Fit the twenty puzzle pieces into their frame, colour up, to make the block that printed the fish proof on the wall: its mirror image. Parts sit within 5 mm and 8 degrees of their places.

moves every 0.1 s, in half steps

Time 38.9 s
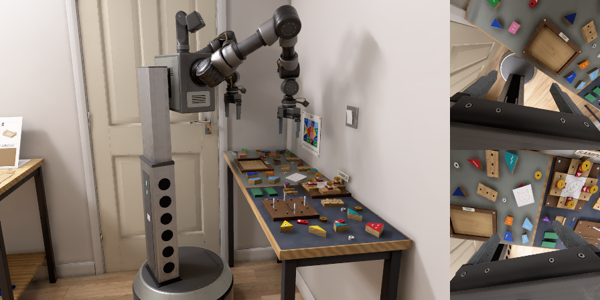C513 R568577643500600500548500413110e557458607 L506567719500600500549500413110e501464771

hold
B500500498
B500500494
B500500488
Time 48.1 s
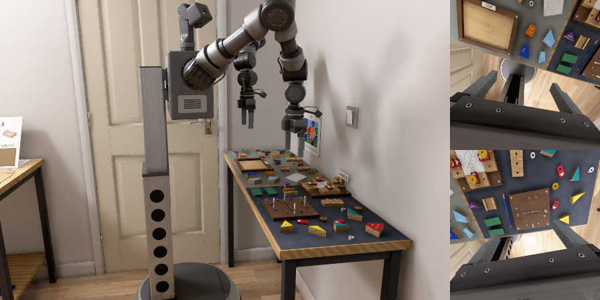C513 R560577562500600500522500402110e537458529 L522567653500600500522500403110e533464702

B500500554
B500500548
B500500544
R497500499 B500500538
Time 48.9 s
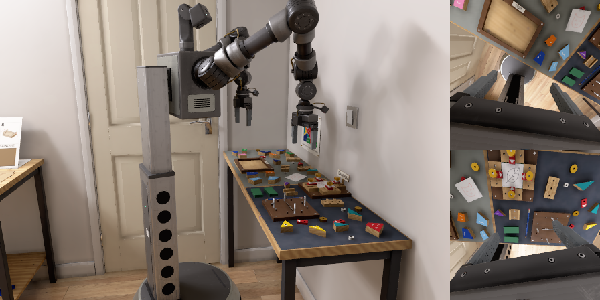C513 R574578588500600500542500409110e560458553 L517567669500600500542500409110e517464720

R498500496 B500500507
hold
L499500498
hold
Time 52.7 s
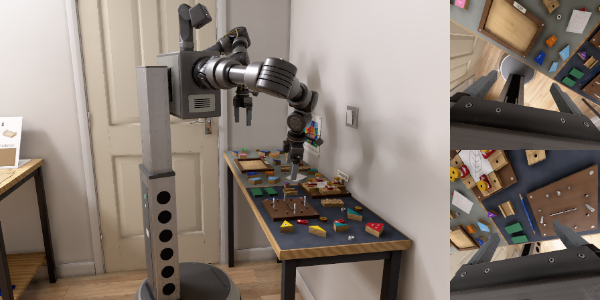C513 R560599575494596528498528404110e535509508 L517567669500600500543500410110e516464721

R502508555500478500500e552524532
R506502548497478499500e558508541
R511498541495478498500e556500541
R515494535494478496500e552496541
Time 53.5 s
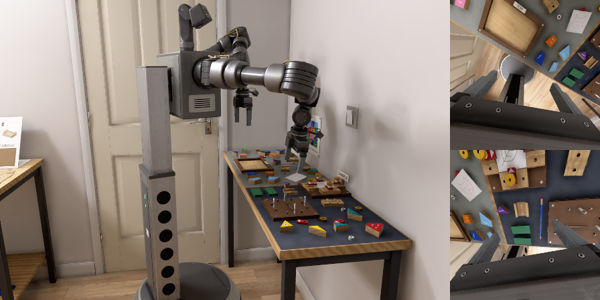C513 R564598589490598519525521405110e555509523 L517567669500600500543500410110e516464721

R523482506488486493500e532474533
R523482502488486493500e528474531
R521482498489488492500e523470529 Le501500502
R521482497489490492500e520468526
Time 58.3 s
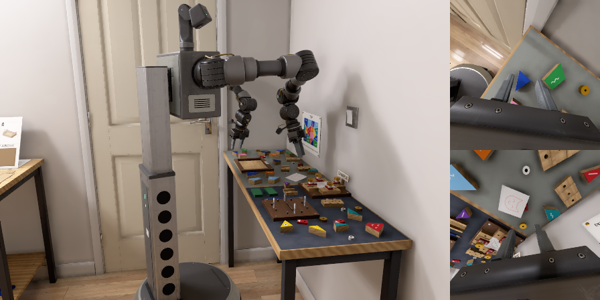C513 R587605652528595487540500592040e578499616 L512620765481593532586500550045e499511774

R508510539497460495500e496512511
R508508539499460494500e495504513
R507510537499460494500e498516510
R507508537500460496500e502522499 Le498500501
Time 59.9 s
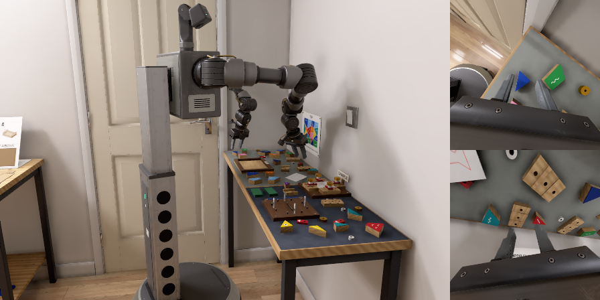C513 R594614682535590528436501577040e578512615 L512620765481593532586500550045e499511774

R508514534504460496500e501514493
R506514535505460497500e501528484
R506514535505460497500e500530487
R506518530505464497500e498526492
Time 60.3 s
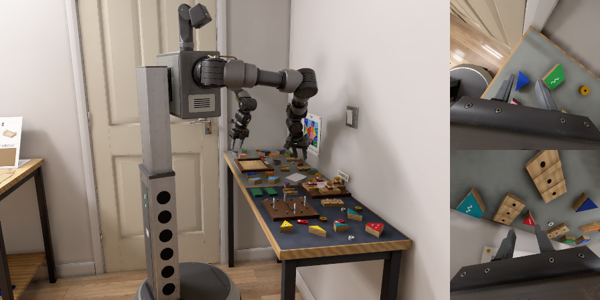C513 R595617690526588541415500553040e578517613 L512620765481593532586500550045e499511774

R506516526504468498500
R503514519504476498500
R502510513504482498500
R500506504502490499500
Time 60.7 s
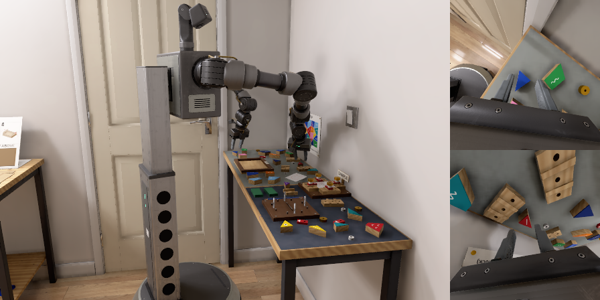C513 R596620694520586546408500539040e578520613 L512620765481593532586500550045e499511774

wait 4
R498500501
hold
R498500501
hold
hold
R499506503
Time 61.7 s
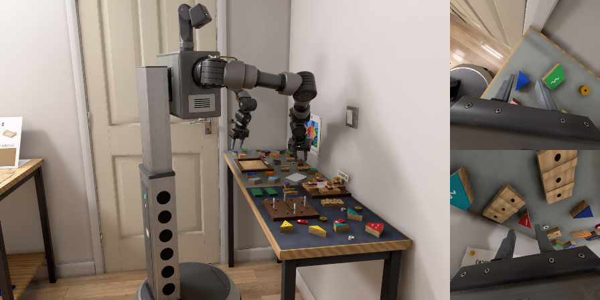C513 R596620694520586546408500539040e578520613 L512620765481593532586500550045e499511774

R499514503e496518502
R499520503498500501500e495526498
R502522499e495528494
R502522499e495524498
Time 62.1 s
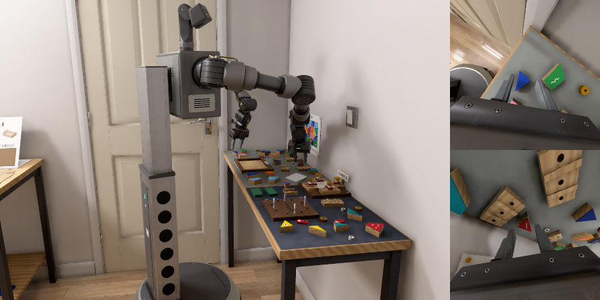C513 R596624695519587546408500539040e577525613 L512620765481593532586500550045e499511774

R501522497e496518504
R498514501
hold
hold
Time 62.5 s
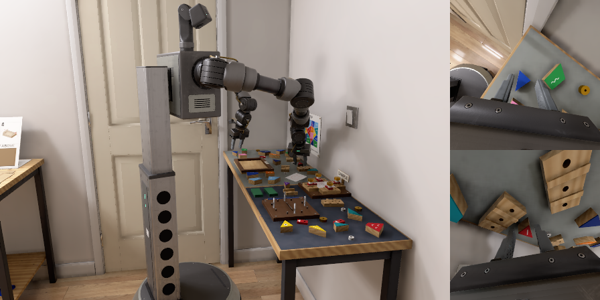C513 R596627694519587545408500539040e576527614 L512620765481593532586500550045e499511774

R502500499500500500480
hold
hold
hold
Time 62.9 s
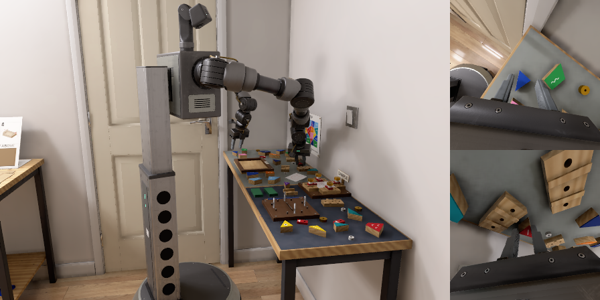C513 R596627694519587545408500539025e576527614 L512620765481593532586500550045e499511774

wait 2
R500496500500500500495
R497482499
R494464501500502500500
R474448502500504500500
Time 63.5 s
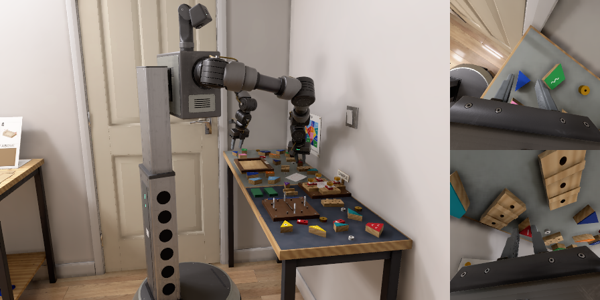C513 R596624694520587545408500539025e577525613 L512620765481593532586500550045e499511774

R453442503500506500500
R423450507500508500500
R404466509500510500500
R391484509500510500500
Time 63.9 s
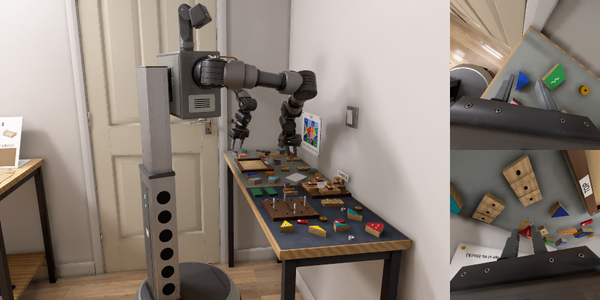C513 R582614696522587545410500544025e578519613 L512620765481593532586500550045e499511774

R391494509500510500500e487504542
R387500511500510500500e481508556
R387500511500510500500
R389500510498510501500
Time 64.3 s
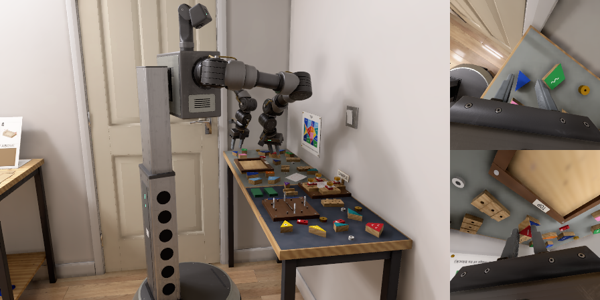C513 R559613698526586543414500551025e574521623 L512620765481593532586500550045e499511774

R388502508498510501500
R389502510500510500500
R389504510500510500500
R402506508500510500500e433518591
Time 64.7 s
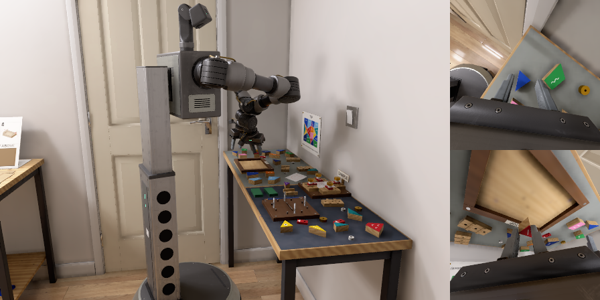C513 R537613700528587541417500556025e565526640 L512620765481593532586500550045e499511773

R414510507500510500500
R437516504
R462518503500504500500
R482514500
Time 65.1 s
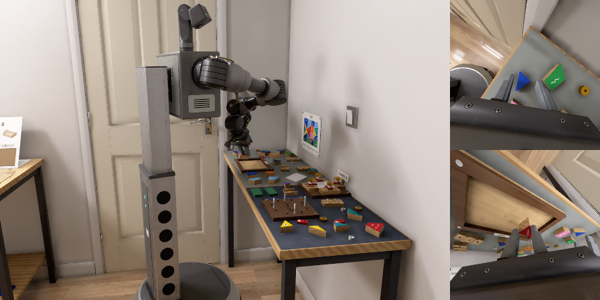C513 R523616701530587540420500560025e554530652 L511620765481593532586500550045e499511774

R493504499500502500500
hold
R500500500
hold
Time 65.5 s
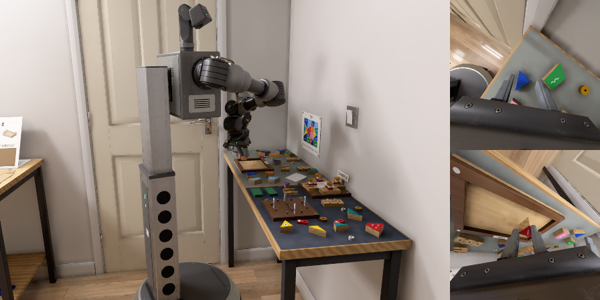C513 R522617701530587540421500561025e553530653 L512620765481593532586500550045e499511774

hold
R502504499
R502510499
R501518497 L500508500
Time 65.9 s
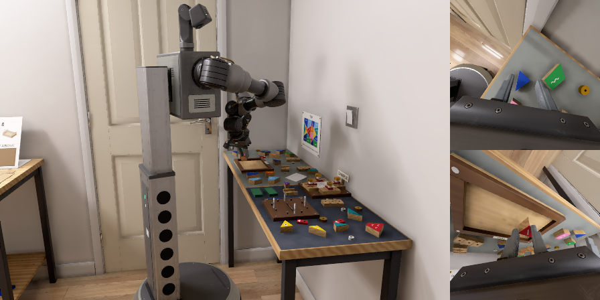C513 R522618701530587540421500561025e553531653 L512620765481593532586500550045e499511774

R501522497 L498516501
R500524500 L498520501
R500524500 L500520500500498500500e497526499
R497522499 L500522500e496530500
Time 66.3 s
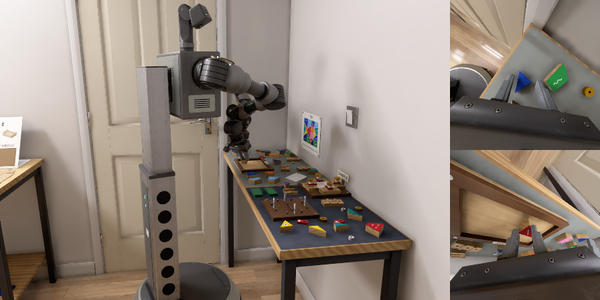C513 R522622701531587540421500561025e553534651 L512624765481593532586500551045e499514773

R495518498 L500520500e496528500
R496510500 L500512500e495516503
L500504500e496510502
hold
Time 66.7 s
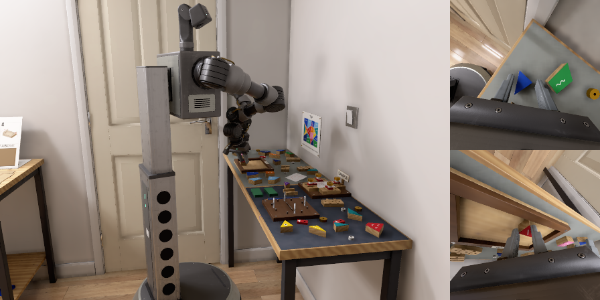C513 R522625701531587540421500561025e552536651 L512627766481593532586500551045e498518774

hold
L500500500
R499502498500498500510 L500500500500500500479
R499502498500498500506
hold
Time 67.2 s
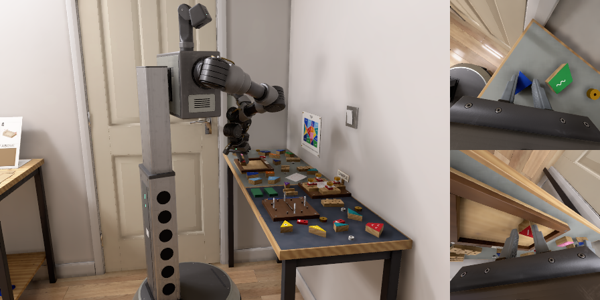C513 R522625701530586540420500560034e552536651 L512627766481593532586500551030e498518774

R500500500
hold
hold
R500490500 L499490498
R501474497498500501500 L501474497
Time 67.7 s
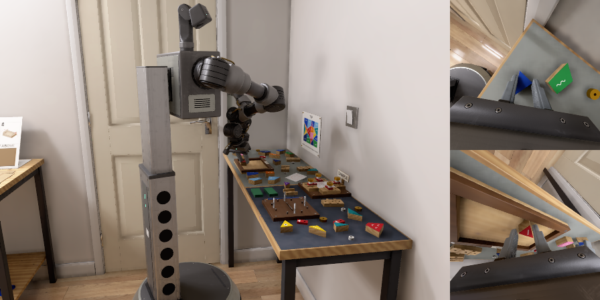C513 R522625701530587540420500560031e553536651 L512626766481593532586500551030e498518774

R507458483497496504510 L507454488500498500500
R520452459494492505500 L517440471500492500500
R536456433490488507500 L531444449501486502500
R548466412488484508500 L546458426501484502500e556472441
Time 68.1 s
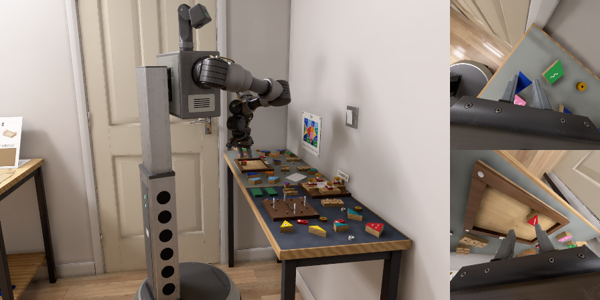C513 R525616694526589538417500556041e560528646 L515616761480593531583500555030e500511772

R554476402487482509500 L556476410501482502500e568478420
R554482397486482507500 L560490406502482499500e568490411
R554486397486482507500 L558498405500482500500e562492405
R552488398486482507500 L556500405499484498500e554496406
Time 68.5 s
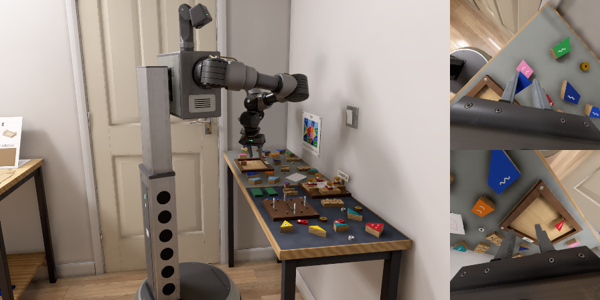C513 R536612673516593532411500545041e574522623 L526613742475592529576500565030e514508754

R552490398486484507500 L558500405499484498500
R553494396484484508500 L560502404500482500500
R555494395483482506500 L558504409500484500500
R555496395485482505500e511470377 L549510418500486500500
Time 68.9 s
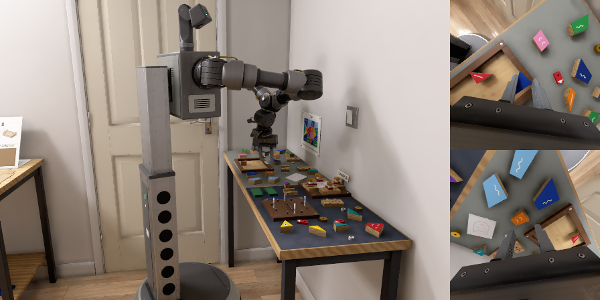C513 R547610652508597523406500534041e581517596 L538614723472592526567500574030e522511735

R553496396485482505500 L538514437499488498500
R552496398485482505500 L526518458499490498500
R554498397484482503500 L514516478
R554498397483482502500
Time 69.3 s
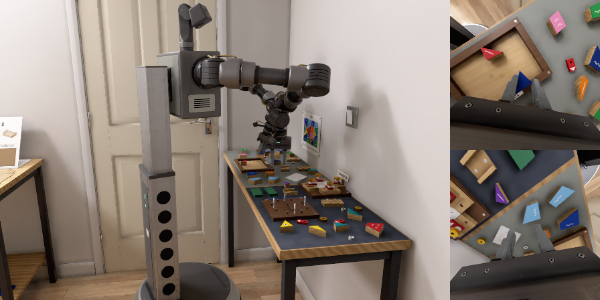C513 R558609631503599514402499522041e580512573 L544617712470593523562500578030e524516724

R555498395483482502500
R553500396483484502500e481474429 L501500502
R555500395483484502500
R556500397483482502500
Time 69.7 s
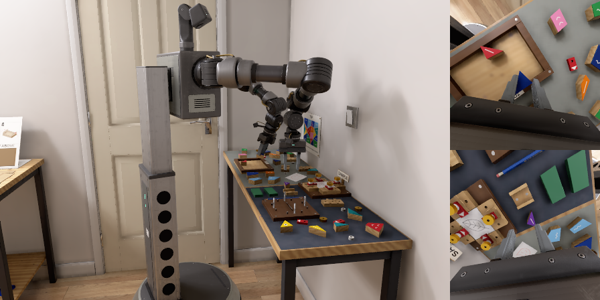C513 R569609610500600503400500510041e576507557 L544617712471593523562500578030e524516723

R555500395483482502500
R555502395482482500500
R555502395484482499500e474506448 Le500500500
R555504395484482499500
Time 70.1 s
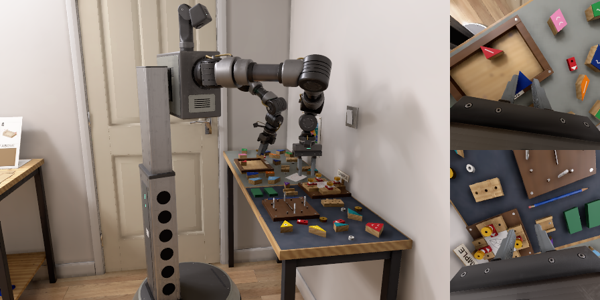C513 R580609588500600491400500497041e571506545 L544617712471593523562500578030e524516723

R554506393483482497500
R555506395483482497500
R553506396483482497500
R556508397483482497500
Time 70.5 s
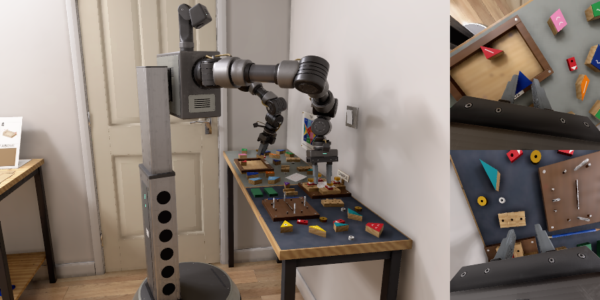C513 R591611566502598480401499485041e566507537 L544617712471593523562500578030e524516724

R555512395482482495500
R555518395484482495500
R552522401484482495500
R545528415486484494500
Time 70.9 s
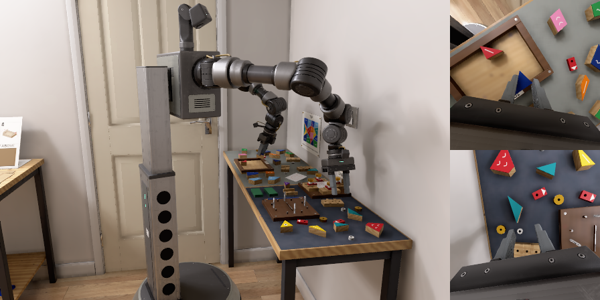C513 R602614545508595470404499473041e564509534 L544617712471593523562500578030e524516724

R534530438488486495500
R521532461492490497500
R512524483495494498500
R504514494
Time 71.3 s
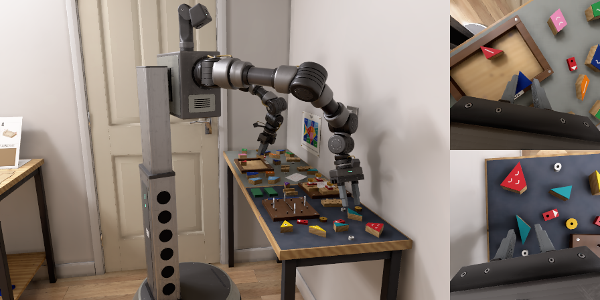C513 R607620535512593465406499466041e564512534 L544617712471593523562500578030e524516724

hold
hold
hold
L498502501
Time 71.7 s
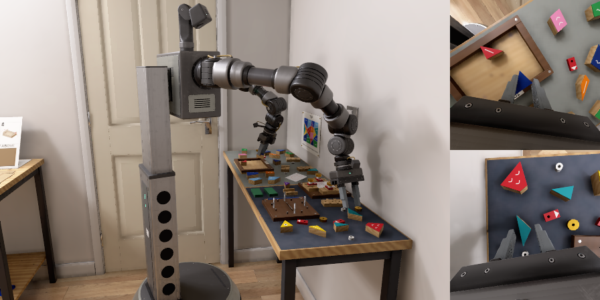C513 R607621535512593464406499465041e564513535 L544617712471593523562500578030e524516723

L496508502
R501504502501500497500 L497516504
R501510502 L499522503
R499518503 L500524500
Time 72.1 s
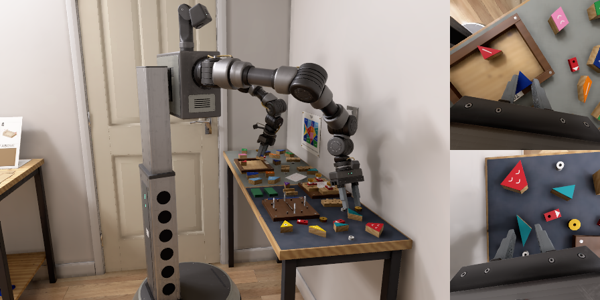C513 R607622535513593465406500465041e564513534 L544620713471593523562500578030e524518723

R499520503 L499524498
R500522500 L502522499
R500520500 L503518501
R500512500 L503510501
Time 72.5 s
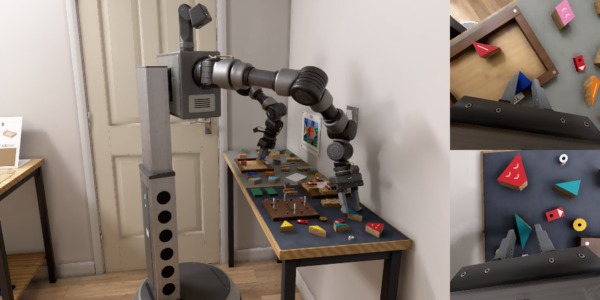C513 R607626535513593465406500465041e565516536 L544624713471593523562500578030e524522721

L502504499
R498500501
hold
hold
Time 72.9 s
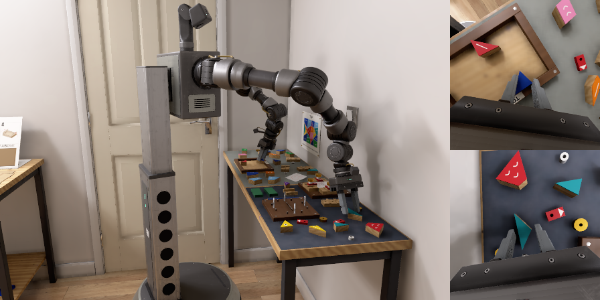C513 R607627535513593465406500465041e565516536 L544625713471593523562500578030e524522721

R500500500500500500480 L501500502500500500510
L501500502500500500506
hold
hold
